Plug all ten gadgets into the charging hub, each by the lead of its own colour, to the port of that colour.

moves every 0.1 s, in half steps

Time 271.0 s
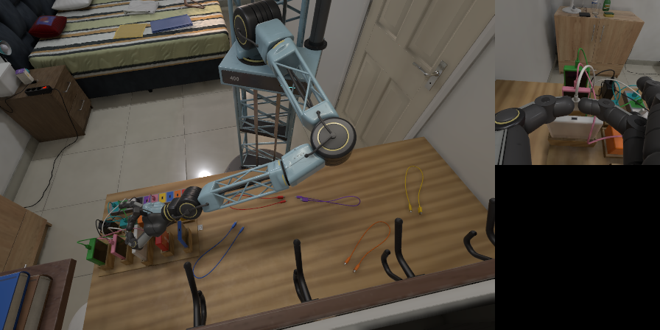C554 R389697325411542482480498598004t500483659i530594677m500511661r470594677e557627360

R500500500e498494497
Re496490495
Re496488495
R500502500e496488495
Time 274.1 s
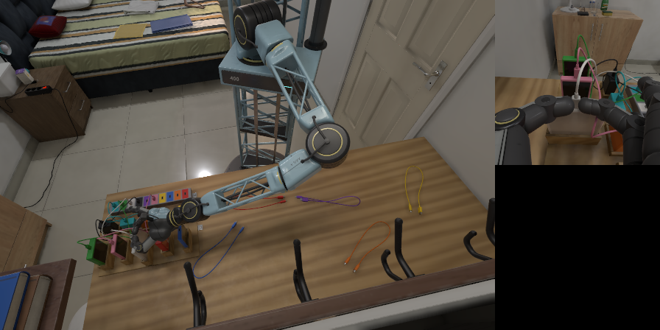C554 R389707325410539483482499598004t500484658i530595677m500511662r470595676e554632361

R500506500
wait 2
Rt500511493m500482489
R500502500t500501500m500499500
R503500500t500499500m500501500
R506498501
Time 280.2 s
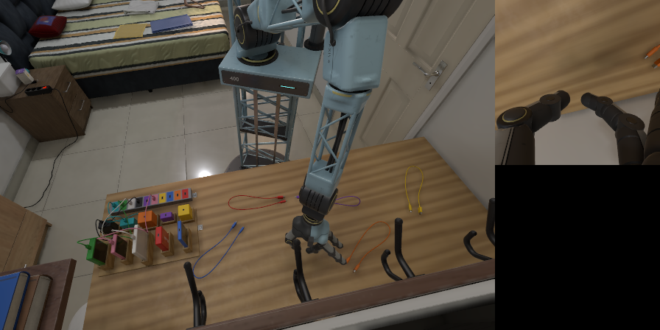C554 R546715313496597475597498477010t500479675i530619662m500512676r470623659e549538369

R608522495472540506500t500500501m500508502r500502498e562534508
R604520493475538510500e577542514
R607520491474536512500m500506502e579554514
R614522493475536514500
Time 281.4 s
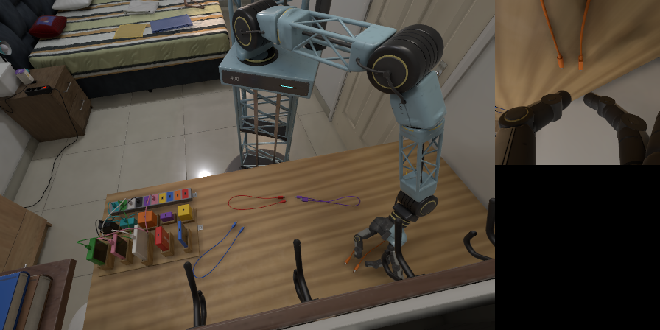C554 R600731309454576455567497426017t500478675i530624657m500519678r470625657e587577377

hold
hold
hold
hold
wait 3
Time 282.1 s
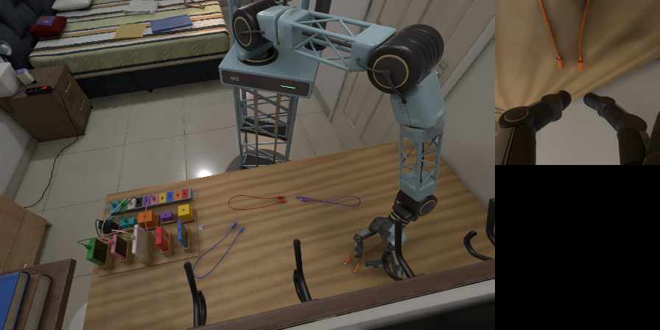C554 R600731309454576454567496426017t500478675i530625657m500519678r470625657e587577377

R501526494500496500500
R503554488500492500500
R501568489501492502500e509564498
R501564494500494500500e508558501
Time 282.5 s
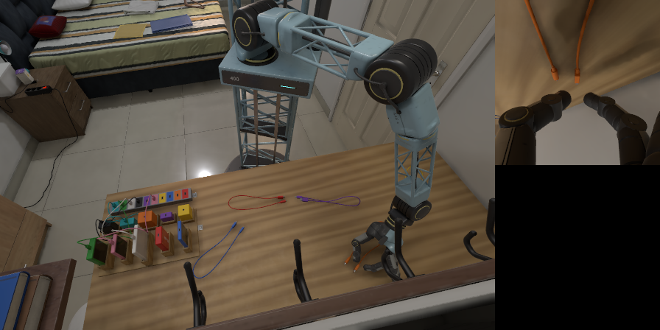C554 R600741307456576453570497429017t500478675i530625657m500519678r470625657e588586376

R500550500e506546501
R499532498e503530500
R500516500e503514498
Re501502502
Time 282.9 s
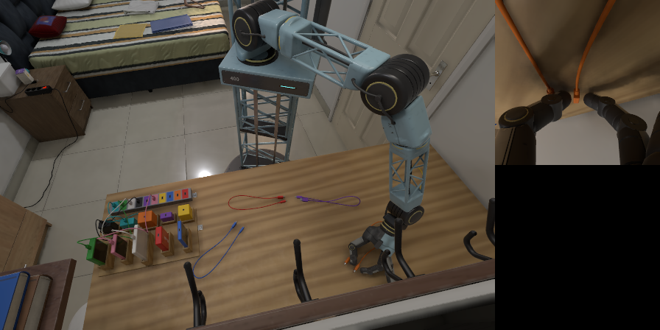C554 R600748307456576452571497430017t500479675i530625657m500519678r470625657e589593376

hold
Rt500500501
Rm500499500
Rt500504500m500496500
Rt500505500
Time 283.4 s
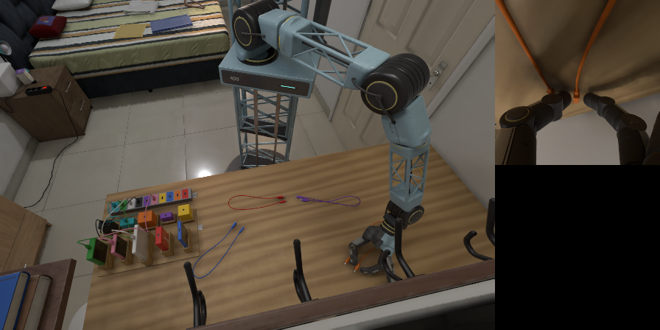C554 R601748307457576452571497430016t500479676i530625657m500518678r470625657e589593377

Rt500505500m500496500
Rt500505500m500496500
Rt500505500m500496500
Rt500505500m500496500
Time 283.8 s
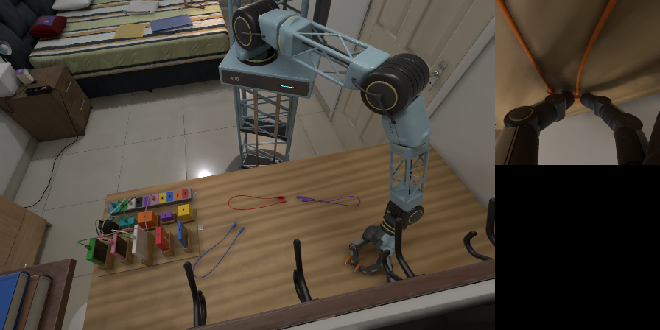C554 R600748307456576452571497430007t500483676i530625657m500514678r470625657e589593377

Rt500501500m500499500
Rt500512494i500498502m500481491r500496504
Rt500524487i500495505m500465479r500493506
Rt500532481i500491508m500455469r500493506
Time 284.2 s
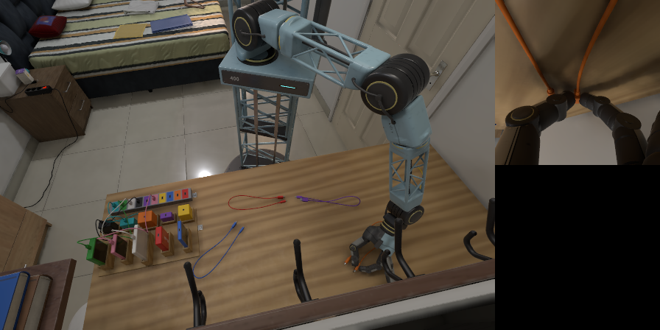C554 R601748307457576452571497430003t500486675i530623659m500512677r470622659e589593377

Rt500530483i500491507r500492506
Rt500525486i500492506m500461476r500492506
Rt500520490i500492506m500468482r500492506
Rt500515493i500492505m500475488r500492505
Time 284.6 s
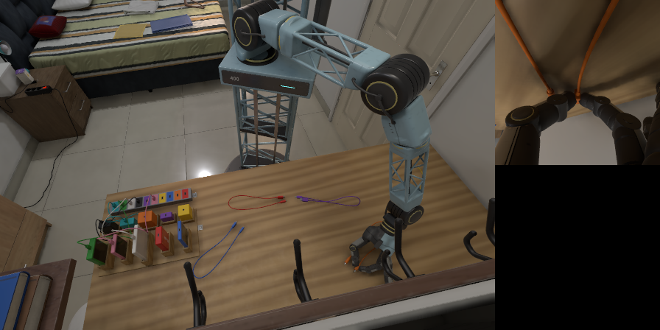C554 R601748307457576452571496430002t500487675i530614666m500512677r470613666e589593377

Rt500516493i500507494m500474487r500508494
Ri500515487r500515488
Ri500517486r500516487
hold
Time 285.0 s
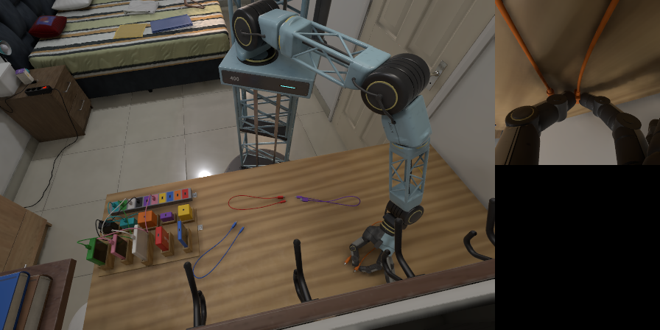C554 R601748307457576452571496430002t500486675i530624657m500512677r470623659e589593377

Ri500503497
Ri500498502
hold
hold
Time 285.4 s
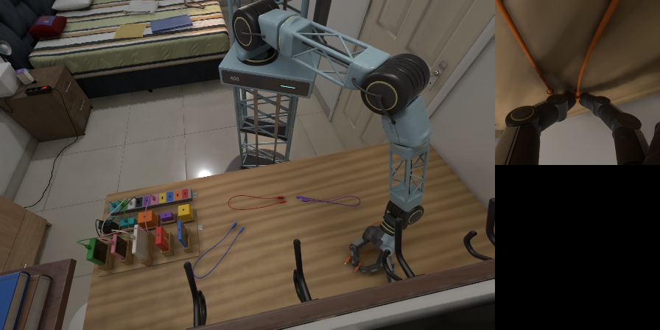C554 R601748307457576452571496430002t500486675i530626656m500512677r470626655e589593377

hold
hold
R498480501
R492458506
R474442522505500496500
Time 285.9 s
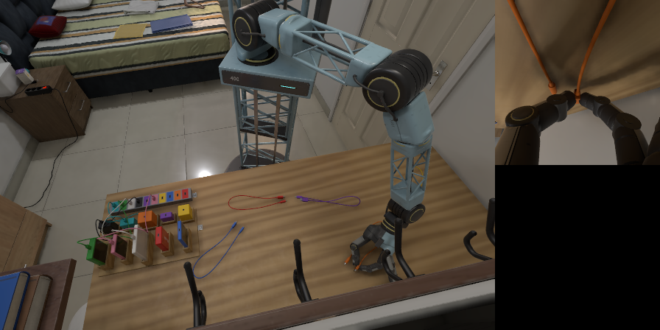C554 R600744307457576452571496430002t500486675i530626656m500512677r470626655e589589377

R452440542508498491500e476398496
R431444558515498486500e465382497
R418450571519500483500
R411456574523500480500
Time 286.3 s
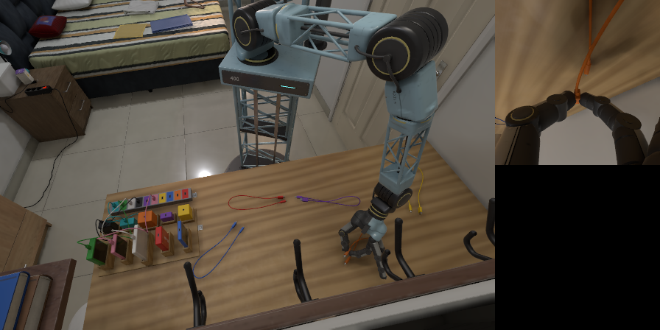C554 R587732319465584459572496431002t500486675i530626656m500512677r470626655e582565376

R408462574524500479500e428402485
R408464574526500478500
R409464575527500476500
R408466574528500474500
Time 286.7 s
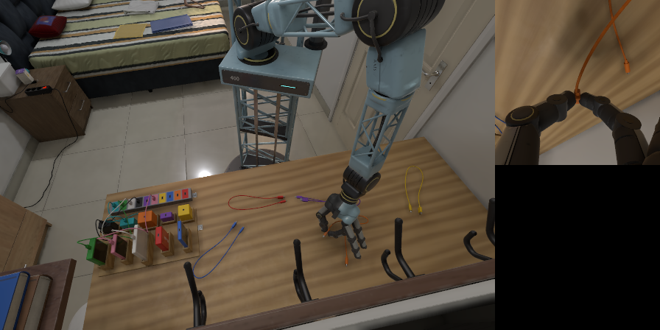C554 R568724336481595474572496431002t500486675i530626656m500512677r470626655e566545373

R414470569526500475500
R446482544518500484500
R479496519
R496502505
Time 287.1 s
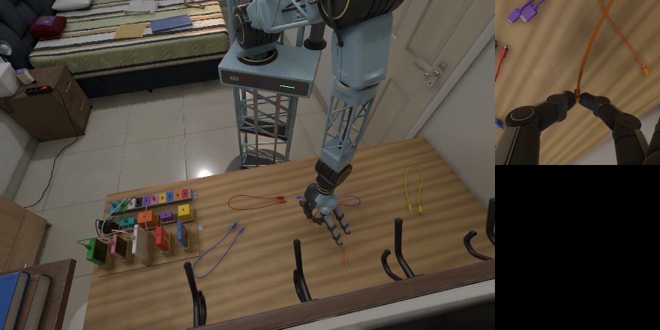C554 R556720345493599486572495431002t500486675i530626656m500512677r470626655e549537369

hold
hold
R467490523511504491500e476484501
R440480547519506483500e428470492
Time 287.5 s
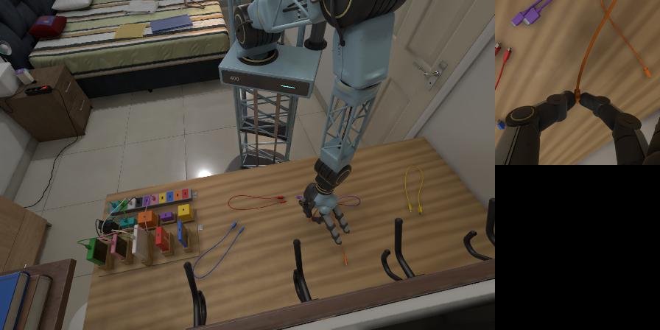C554 R554720348494599490571497429002t500486675i530626656m500512677r470626655e548536369

R429474555520512477500e395468485
R430474554520518477500
R435478553520524477500
R430478557520528474500e405484495
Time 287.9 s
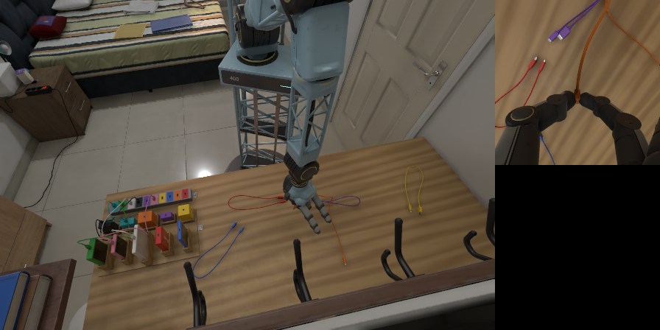C554 R540714359510599503561496421002t500486675i530626656m500512677r470626655e526529367

R415478560521534471500e400488494
R413478557518536471500e405494498
R419482552514536472500e398502498
R423484547512536473500e387508501
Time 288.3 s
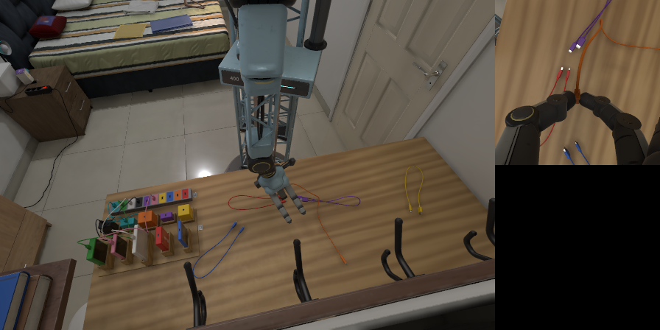C554 R523709371532594510538497407002t500486675i530626656m500512677r470626655e504528366

R422486543509536473500e380512505
R421488538508536474500
R424490536506536475500
R423492534504536476500
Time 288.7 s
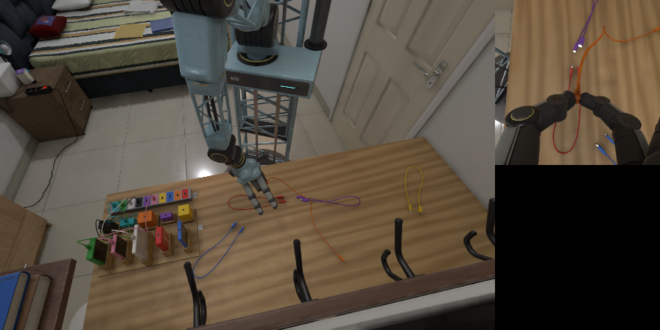C554 R507706379551586503510497401002t500486675i530626656m500512677r470626655e478531368

R420494534502538476500
R418494531500540477500e379532533
R418496528498540478500e384534539
R417496526497542480500e382536551
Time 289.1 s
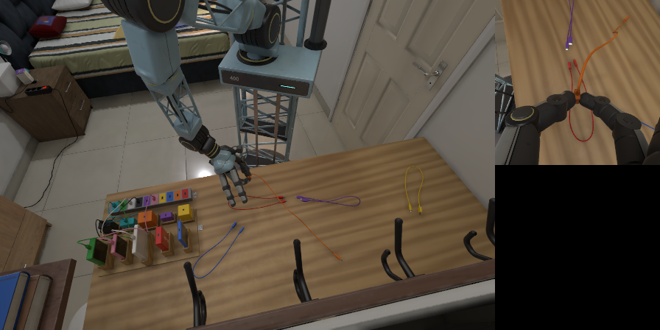C554 R490704385563576486481498402002t500486675i530626656m500512677r470626655e451537376

R411498526495544481500e382538561
R404500523494546482500e387536567
R403502519495548486500e398534571
R401502516497550492500e414522572
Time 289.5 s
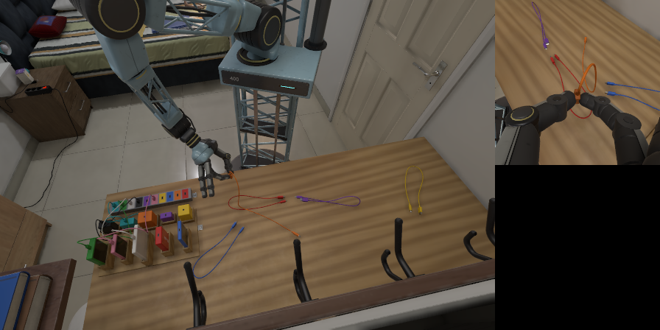C554 R470704389563567461448499415002t500486675i530626656m500512677r470626655e427544389

R403502515498550497500e427516572
R401502513499548498500e440510567
R399504513500548500500e451508561
R398506508500548500500e457508556
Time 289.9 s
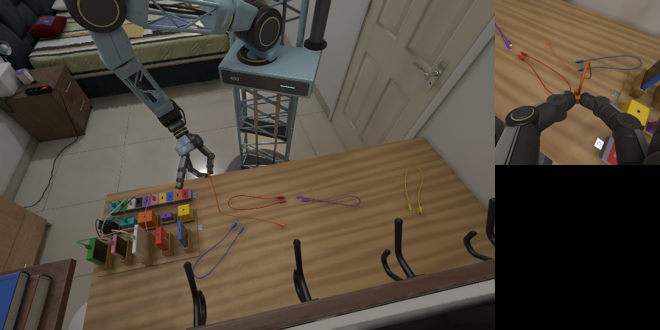C554 R448705391546566440421500439002t500486675i530626656m500512677r470626655e414547403

R396508507500548500500e460510553
R395510505500546500500e465510547
R394516501500544500500
R395526492500542500500
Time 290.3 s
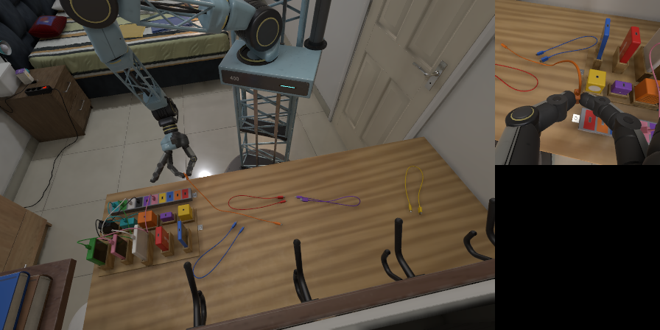C554 R424707392524566428405501469002t500486675i530626656m500512677r470626655e406549414

R408540485501538502500
R434554480501530502500
R463558481500520503500
R484550489498512501500
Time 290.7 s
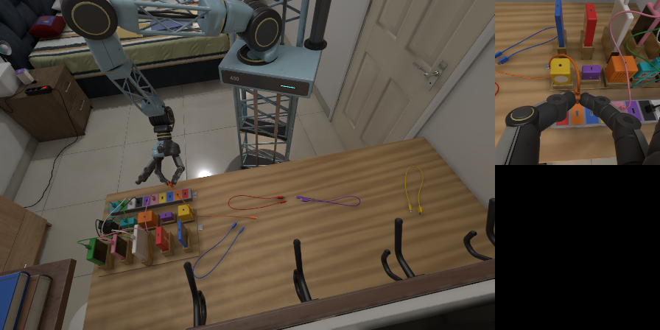C554 R409718388507566425400501491002t500486675i530626656m500512677r470626655e401558416

R498534497
hold
hold
hold
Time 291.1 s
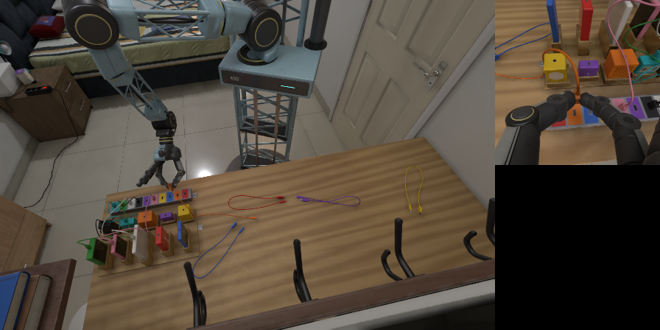C554 R408722388506565425400501493002t500486675i530626656m500512677r470626655e399563416

hold
hold
hold
R503500500
hold
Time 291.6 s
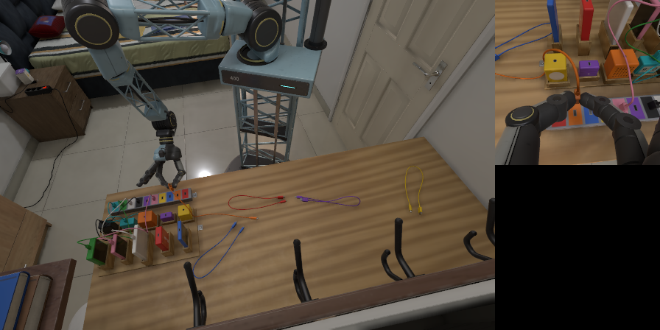C554 R409722388506566425400501493002t500486675i530626656m500512677r470626655e399563416

hold
hold
R500516503501498502500
R499532506501496504500
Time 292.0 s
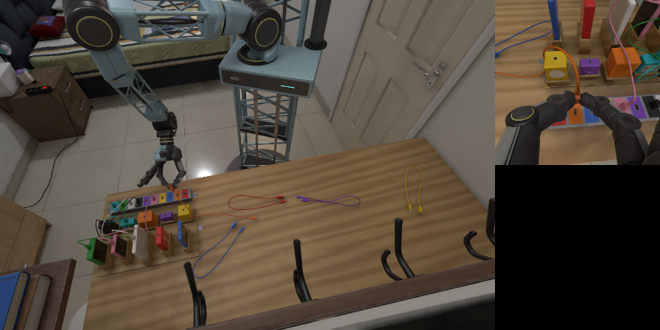C554 R409724389506566425400500492002t500486675i530626656m500512677r470626655e399564416

R499538506499496506500
R501536507499496506500
R501536507499496506500
R501536507498496504500
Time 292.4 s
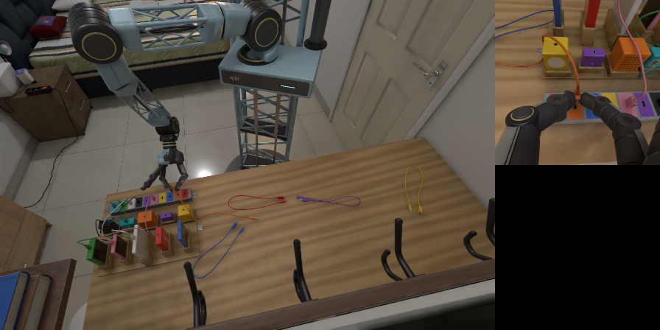C554 R409733390506565425401496489002t500486675i530626656m500512677r470626655e397573415

R498528504500496503500
R500520503
R500514500
R502512499
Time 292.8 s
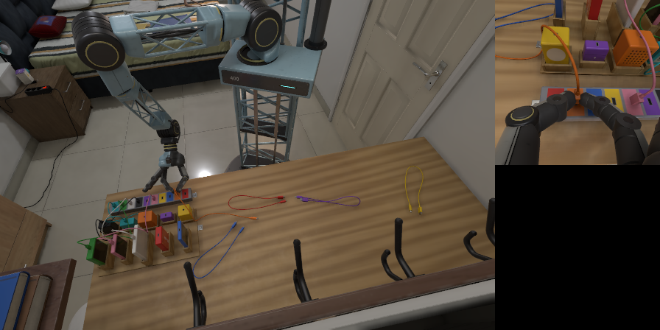C554 R409737390507566425401495487002t500486675i530626656m500512677r470626655e396578415

R500510500
R500510500
hold
hold
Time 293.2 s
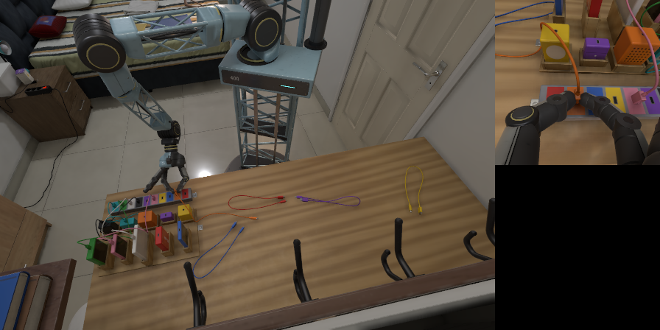C554 R409738391506565425401495487002t500486675i530626656m500512677r470626655e396580416

hold
hold
hold
R500508497
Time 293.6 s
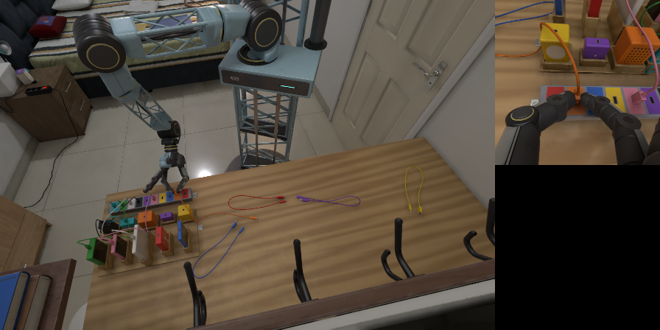C554 R409738391506565425401495487002t500486675i530626656m500512677r470626655e396580416

R500514497
R500518497
R501520494
R501514494
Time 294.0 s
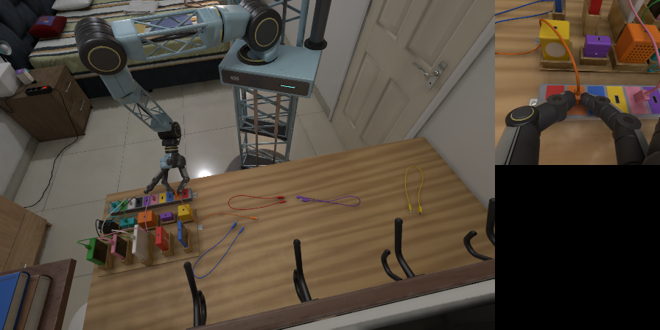C554 R409740390506565424401495487002t500486675i530626656m500512677r470626655e395582416

hold
hold
R500506497t500508497m500486495
R500502497t500500501m500499500
R500500500t500499500m500501500
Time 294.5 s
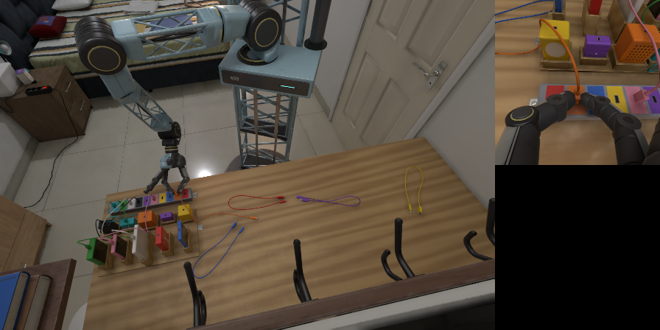C554 R409740390506565425401495487004t500485675i530626656m500512677r470626655e395582416

R500498503
R501494507t500499499m500500499
R499486516m500500499
R498472524t500498499m500501499
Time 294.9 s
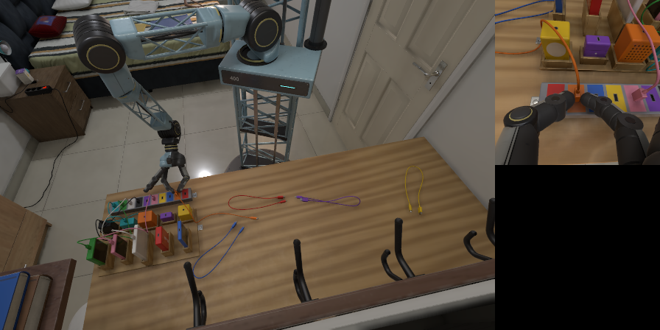C554 R409738392506566425401495487007t500484675i530626656m500514677r470626655e395580416

R499460528
R500452523t500498501m500502501r500499501
R499450516t500498501i500499501m500502501
R499446511t500498501m500502501
